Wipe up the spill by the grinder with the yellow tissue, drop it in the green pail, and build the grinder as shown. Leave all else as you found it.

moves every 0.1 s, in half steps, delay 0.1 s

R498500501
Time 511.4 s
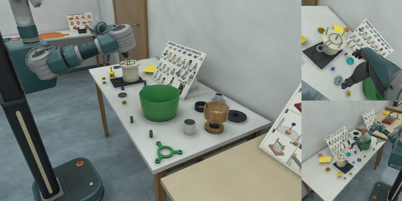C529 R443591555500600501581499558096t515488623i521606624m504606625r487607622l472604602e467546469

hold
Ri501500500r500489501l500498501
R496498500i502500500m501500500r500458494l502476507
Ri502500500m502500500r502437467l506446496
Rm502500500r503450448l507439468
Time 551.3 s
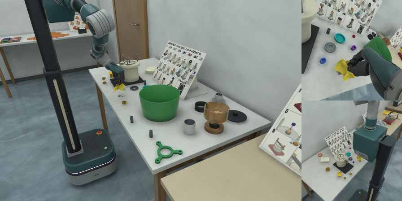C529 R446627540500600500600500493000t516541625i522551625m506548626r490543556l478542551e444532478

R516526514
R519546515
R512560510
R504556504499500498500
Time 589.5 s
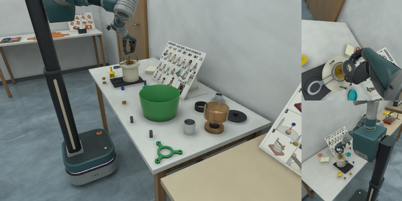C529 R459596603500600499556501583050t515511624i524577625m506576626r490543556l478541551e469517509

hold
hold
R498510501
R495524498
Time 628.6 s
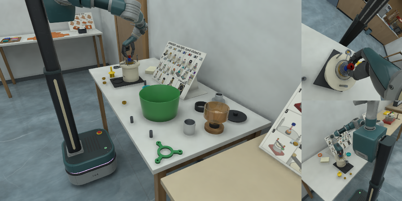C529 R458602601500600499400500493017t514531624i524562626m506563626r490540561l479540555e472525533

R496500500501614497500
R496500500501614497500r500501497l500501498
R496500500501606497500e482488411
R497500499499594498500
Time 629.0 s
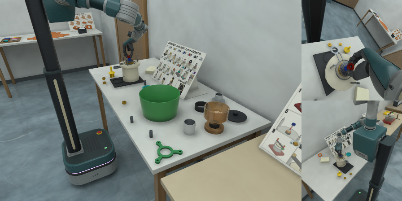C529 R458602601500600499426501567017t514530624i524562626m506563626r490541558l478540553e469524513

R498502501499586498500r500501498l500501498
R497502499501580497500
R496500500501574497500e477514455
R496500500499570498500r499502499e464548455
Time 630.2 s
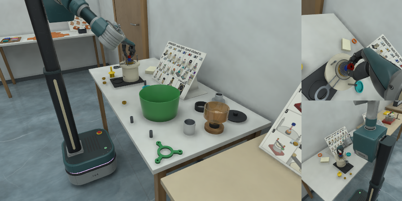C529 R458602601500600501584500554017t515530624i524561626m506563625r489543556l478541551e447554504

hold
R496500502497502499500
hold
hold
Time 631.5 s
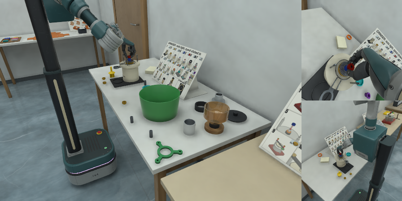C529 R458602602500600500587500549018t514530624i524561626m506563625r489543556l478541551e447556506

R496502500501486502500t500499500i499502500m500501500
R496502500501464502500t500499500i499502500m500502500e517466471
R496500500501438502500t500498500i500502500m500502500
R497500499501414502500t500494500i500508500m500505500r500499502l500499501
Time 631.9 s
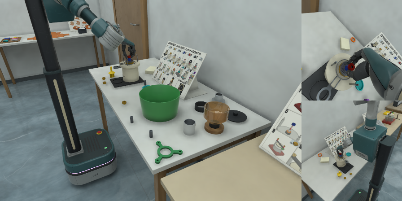C529 R457602602500600500572500569022t514528625i523564626m506566626r489543556l478541551e450550502

R498500496501400502500t501495500i500507500m500506500r500498504l500499504
R501498497501402502500t501497500i500504500r501497505l500499503
R500496500501410502500t501500500m501500500r500499506l501499505e543424501
R501496502502416504500r500500504l501500503e547426517
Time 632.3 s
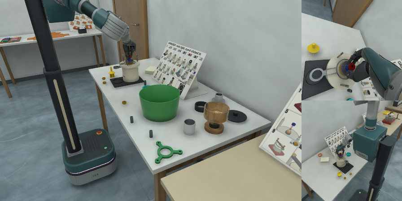C529 R457603601500600499511501599033t515523625i524570626m506572626r490540561l478540555e457535498

R503498501504422503500r500500504l500501503
R503498501503426501500l500500502
R498498501501422502500r500500502
R496498502501414502500
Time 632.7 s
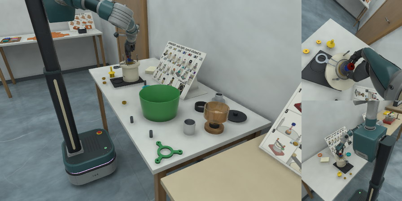C529 R458603601500600499456501590031t515524625i524570626m507570626r490540565l478540558e464528504

R497496504502404504500r500500501l501500501
R498498501501396502500e523508580
R499498503501392502500l501499501
R499498503501390502500
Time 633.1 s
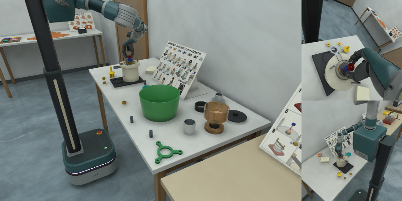C529 R458603601500600501408500538031t515524625i524570626m507570626r490540566l479540559e468529519

R499498503498390501500e514498603
R498500501498388501500
R498500501498388501500e508478599
R501498502499390498500
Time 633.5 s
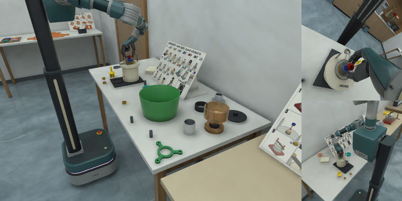C529 R458603601499600501409499460031t515524625i524570626m507570626r490540566l479539560e471528540

R503498501499394498500t500504500i500494500m500496500e500476580
R498500501497406499500t500510500i500492500m500490500
R498500501499426498500t500511500i500492500m500494500
R498500501499460498500t500505500i500497499
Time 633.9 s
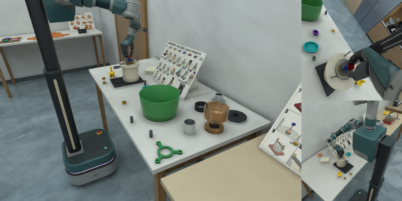C529 R458603602499600500454500411020t515530625i524565627m507565627r490540566l479539560e471524552

R500500500499496498500t500504498i499494498m500496498
R500500500499532498500t501512495i499491497m499491496r500500498l500500498
R500500500499560498500t502520493i498488496m499488495r500500497e503508474
R498500501499586498500t503521493i498488496l501500497
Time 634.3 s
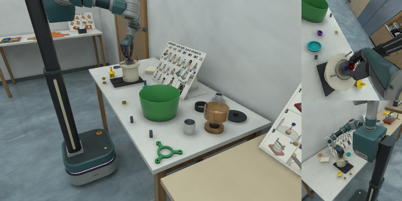C529 R458603601500600500440500420017t514531624i524562626m506564626r490540564l479539558e471525550

R496500502499604498500m500488495r500500497
R496500500502612499500r500500497l501501497e501514419
R496500500501612497500r500500497
R496500500499612498500r500500497l500500498
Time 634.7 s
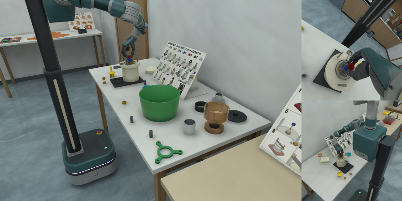C529 R458603601500600500401500485017t515531624i524562625m506563625r490540561l479540555e471527534

R496500500499612498500r500500497l500500498e488504396
R496500500501612497500
R496500500501610497500
R496498500502602499500m499490496r500501498l500501499e480488416
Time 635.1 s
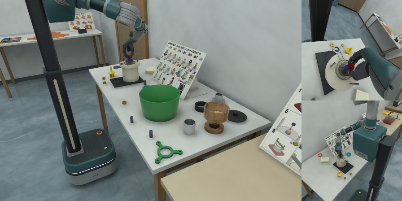C529 R458603601500600499416501553017t515530624i524562625m506563625r490540558l479540553e469528519

R496500500501594497500
R496500500499588498500
R494500501499582498500r499501499l500501499e473516451
R494500501499578498500e456552453
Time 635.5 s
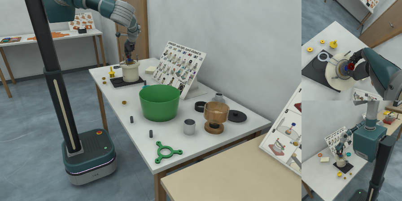C529 R458603601499600499474501597017t515530624i524562625m505563625r490541557l479541552e464527502

R492500502501580497500e441580458
R493500504498586496500r500502499e436590472
R495500503498596496500
R496500504498604496500
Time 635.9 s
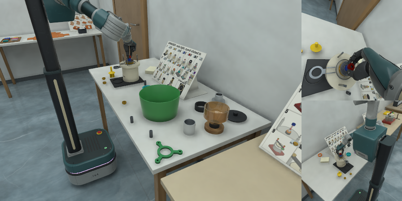C529 R458602601499600500536501593017t514531624i524562625m505563625r490543556l478542551e452544496

R496500504498604496500
R496498504498592496500
R496498504498570496500
R495498503499536498500
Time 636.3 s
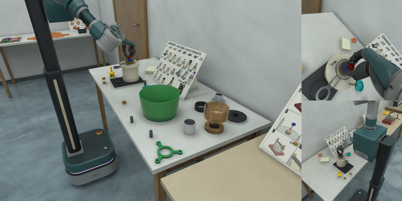C529 R458602601499600500585500553017t514530624i524562625m505563625r490543556l478542551e444558505

R495498503499512498500
hold
Rt505521493
Rt503513496i499494498m501493497
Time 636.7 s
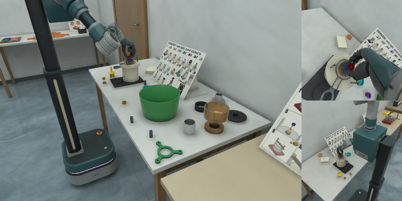C529 R458602601500600501588500548017t514531624i524562625m505563625r490543556l478542551e443560506

R496498502498498501500t500502500i500499500m500499500
R495498503498494501500t500499500i500501500m500501500
R495500503500492500500t500499500i500501500m499501500
R496500502500480500500t500498500i500502500m500502500
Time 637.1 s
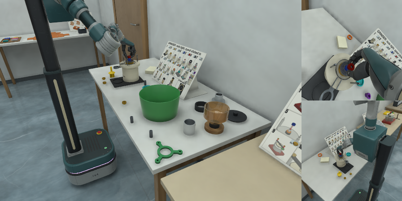C529 R458602602500600500586500551021t514528625i524563625m505565626r490543556l478542551e443559506

R497500499500456500500t500498500i500503500m500502500
R497500499500432500500t500495500i500506500m500505500r500498502l500499501e531440455
R498500496501410502500t501496500m501504499r500499504l501497503
R498500496499398503500m501502499r500497504l501498505
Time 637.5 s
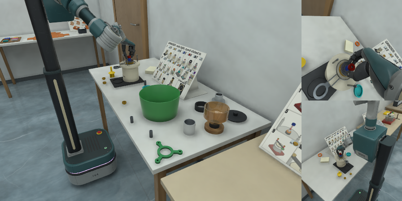C529 R457603602500600499555500584030t514524625i524568625m505570626r490542558l478540552e449549498

R501500497502400504500r500499506l500499503
R500498500502406504500r500499503l500500502e557414507
R500496500504414503500i499500500r500500502l500500502e563408526
R504496500503420501500r500500502e555422537
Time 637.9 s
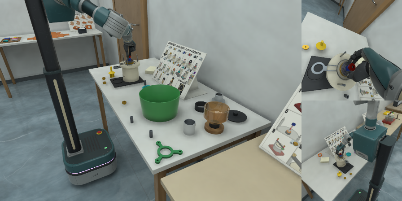C529 R457603601500600499489501599031t514524625i524569626m506570625r490540562l478539556e460532499

R504498498501422502500
R500498500501418502500r500500502l501500502
R496498502502410504500r500500502
R497498504501402502500
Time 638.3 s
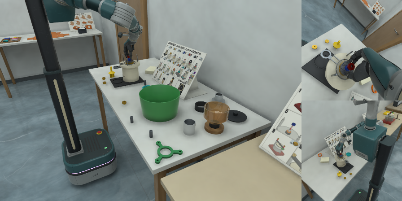C529 R458603601500600500435500576031t514524625i523569625m506570625r490540565l479539558e466528508

R497498504501396502500l500500501e522508588
R499498503499392503500
R499498503498388501500
R498500501498388501500e511496602
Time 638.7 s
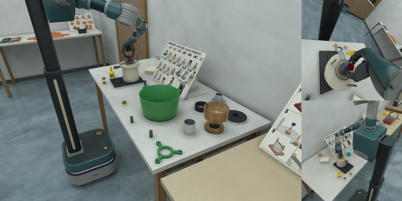C529 R458603601500600501400500509031t514524625i523569625m506570625r490540566l479539559e470529527

R500500500500388500500e510484603
R501498502500390500500e506476596
R501498502497390499500t501501500i500499500
R501498502497398499500t501507500i500494500m500494500e496484572
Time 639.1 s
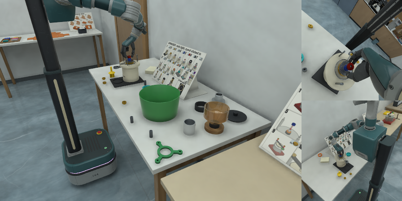C529 R458603602499600501424500435031t515524625i523569625m506570625r490540566l479539559e471525546

R500500500499414498500t500512500i500489500m500489500
R500500500499444498500t500503500i500499500m500497501
Rt500504498i500498499m500500499r500500499l500500499
R501500502499514498500t501512495i499495497m500498497r500500497l500500498
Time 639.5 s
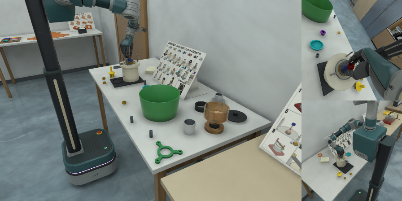C529 R458603602499600500458500409021t515529625i524565626m506566626r490540566l479539559e471523553

R498500501499546498500t502519493i499491497m500493496l501500497e503504483
R497500499499574498500t502517494r500500497
R495498498499596498500t503517494i498490497m500490496r500500497l501501497
R495498498499608498500t503517495r500500497e501516423
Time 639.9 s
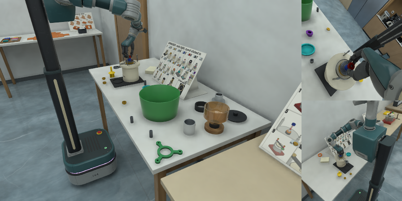C529 R458603602500600500420500440018t515532623i524564625m506566624r490540562l479539556e471526545

R495498498499610498500m499491497r500500497l500500498
R493498499501610497500r500500497l500500498e498504407
R493500499502612499500
R494498501502612499500
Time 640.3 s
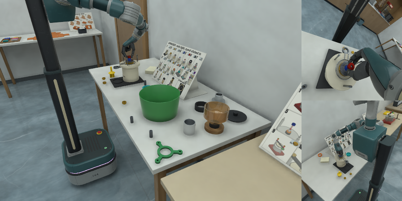C529 R458603601500600499401500516017t515531624i523563625m506564624r490540558l479540553e470527526

R494498501499612498500t502519494r500501498l500501498e482496402
R494498501499604498500
R494500501501594497500
R496500502501588497500r499501499l500501499
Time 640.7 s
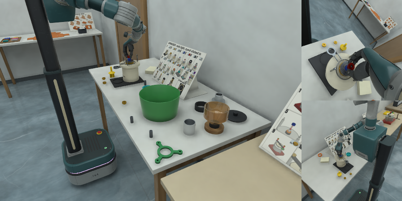C529 R458603601500600499439501579017t515531624i523563625m505564624r491541557l478541551e467526508

R495500503501582497500
R495500503501576497500e471524456
R493500504502576499500r500502500e454558454
R493500504499582498500e437588460
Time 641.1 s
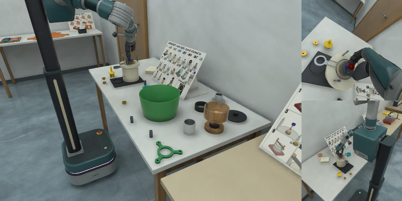C529 R458603601500600499485501599017t515531624i523563625m505564624r490542556l478542551e463527501

R493500504499588498500e437592478
R496500504498598496500
R496500506498606496500
R496498506498602496500
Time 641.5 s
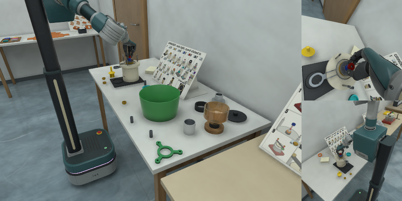C529 R458603601499600500558501582017t514531624i523563625m505564624r490543556l478542551e449549498

R497498504500588496500
R497498504498560496500
R497498504499528498500
hold
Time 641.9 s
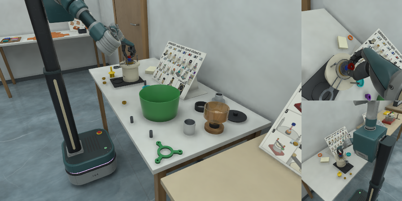C529 R458603601500600500588500548017t514531624i523563625m505564624r490543556l478542551e444559506

hold
Rt502514496i500495499m500495498
R497498504498496501500t501504499i500498500m500498500
R496498502498492501500t500499500i500501500m500501500
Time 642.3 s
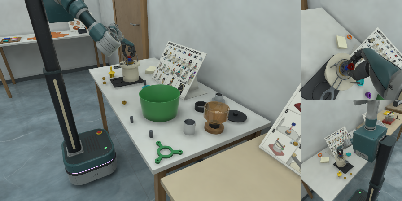C529 R458603601500600500588500548018t514531624i524563625m505565624r490543556l478542551e444559506

R496500502500486500500t500499500i499501500m500501500
R496500502500464500500t500499500i500502500m500502500
R497500499500438500500t500498500i500503500m500503500e526446458
R498500496501414502500t500497500m500503500
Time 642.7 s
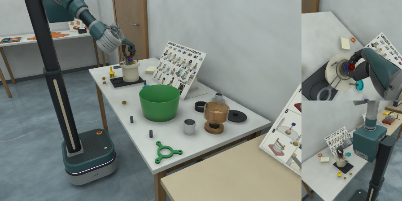C529 R458602602500600500577500564022t514528624i523565625m505567625r490543556l478542551e445557503

R498500496499400503500m500501500
R499500498501402502500t500497500i500501500r500499502l500499501
R498498501502410504500t501498500i500502500m501500500r500498503l500499503e546426497
R497498499502416504500m501501500r500497504l501498506e553420516
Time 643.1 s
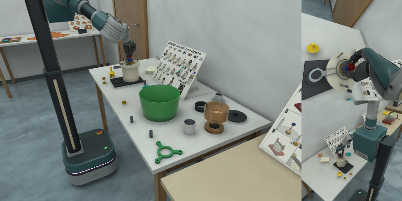C529 R457603601500600499511501599028t514525624i523568625m506568625r490542558l478541552e455538497

R501498497502420504500i500502500r500499505e556420530
R502498499501424502500
R500498500501420502500r500500504l500500502
R496500500502410504500r500500502l500500502
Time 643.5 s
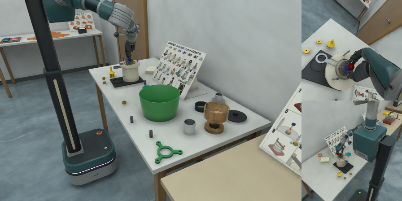C529 R458603601501600499455501589030t515524624i523569625m506569625r490541563l479539557e464528504

R498498501502404504500r500500502e523506567
R497498504501396502500r500500502l500500502
R499498503501392502500
R498500501499390503500e518502601
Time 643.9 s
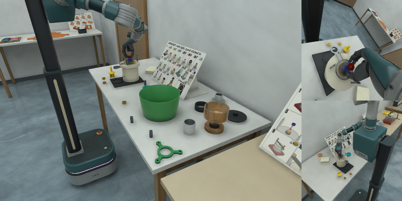C529 R458603601500600501407500536030t515524624i523570625m506569625r490541566l478539559e468530520

R498498501498388501500
R499498503498388501500
R499500503498390501500e504488597
R500500500497390499500
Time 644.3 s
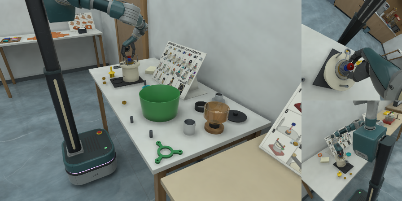C529 R458603602499600501409499458030t515524624i523570625m506569625r490541566l478539560e471528540

R500498500499394498500t500504500i500497500m500497500
R498498501499406498500t500509500i500492500m500491500e498484557
R500500500499430498500t500510500i500489500m500489500
R500500500497464499500t501504499i500499500m500499500
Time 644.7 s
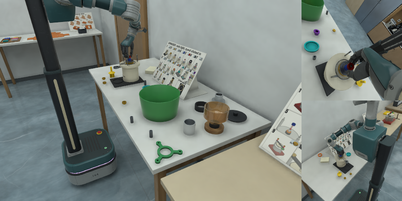C529 R458603602499600501454500411019t515530625i524564626m506564626r490541566l478539560e470525551

R501500502497498499500t501509497i499498499m500498498r500500497l501500498
R501502502499534498500t502518493i499495497m500494496
R497500499501564497500t502518494i499492497m500492496r500500497l501500497
R496500497501588497500t502518494i499489497m499489496r500500497l501500497e503512449
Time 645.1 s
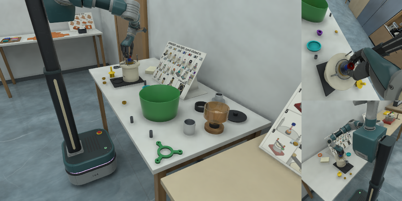C529 R458603602500600500438500421018t515532623i524565625m506565625r490541563l479539557e470526549

R496500497499604498500r500500497
R495500498499612498500r500500497l500500498
R495500498499612498500i498491497r500500497l500500498e497512410
R493500499500612500500
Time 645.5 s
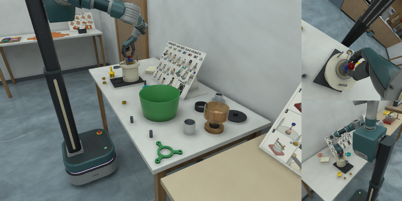C529 R458603601500600500401500487017t514531624i524563625m505564625r490540560l479539554e470529533

R493500499500614500500t503519493r500501497l500501498
R494500501499614498500e481498397
R494500501499610498500
R494500501501602497500r499501499l500501499
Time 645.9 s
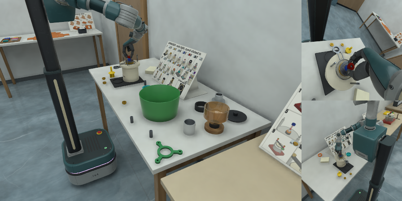C529 R458603601500600499422501562017t515531624i523563625m505564624r490541557l479540552e467529513

R494500501501596497500
R494500501499590498500
R492500502500584500500r500501499l500501499e470518450
R493500504502580499500e453554452
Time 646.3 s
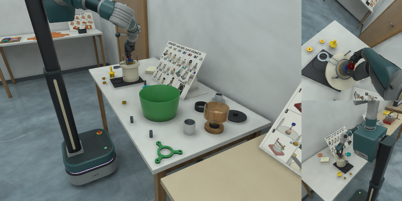C529 R458603601500600499476501597017t515531624i523563625m505563624r490542556l478541551e462529501

R491500505501586497500e435586461
R493500504498594496500e432592476
R494500505498602496500e439588499
R494500505500608496500
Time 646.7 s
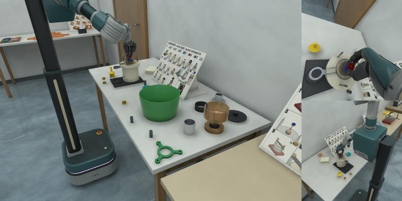C529 R458603601499600499541501591017t514531624i523563624m505564624r490543556l478542551e450546497

R496498504501602497500
R496498504501588497500
R496498504499560498500
R496498504499528498500
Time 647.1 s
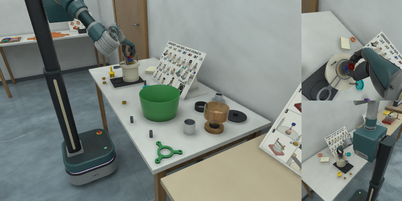C529 R458603601499600500586500551017t514531624i523563624m505564625r490543556l478542551e441561505

hold
hold
Rt502514496i499494499m501494498
R496498504500496500500t501504499i500498499m500498499
R496498504500492500500t500499500i500501500m500501500
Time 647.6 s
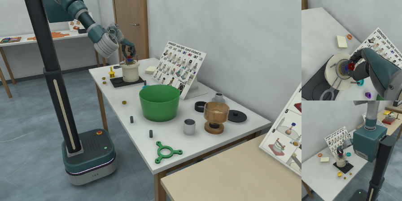C529 R458603601500600500588500548018t514531624i523563625m506564625r490543556l478542551e441561506

R495498503500486500500t500499500
R496500502500464500500t500499500i500502500m500502500
R497500499500440500500t500498500i500503500m500502500
R496500497501416502500t500497500m500503500e541426452
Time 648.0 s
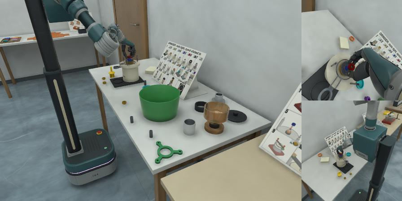C529 R458603602500600500576500564022t514528624i523565625m505567625r490543556l478542551e444556501

R498500496502400504500
R501498497502400504500m500501500r500500501l500500501
R500498500502406504500t501498500i500501500r500500503l500498504
R498496501501412502500i500502500m501501500r500499504l500499503e556424517
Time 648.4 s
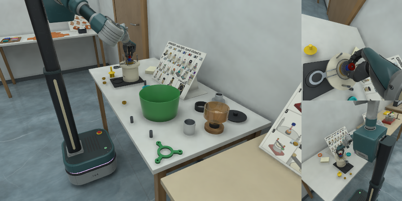C529 R457603601500600499526501596027t513526624i523567625m505569625r490543556l478542551e451544496

R500496500503418501500r500498507l501498505e558422531
R504498498503422501500r500499504l500500503
R500498500502416504500r500501503l500500503
R496498502500408504500r500500502l500500502
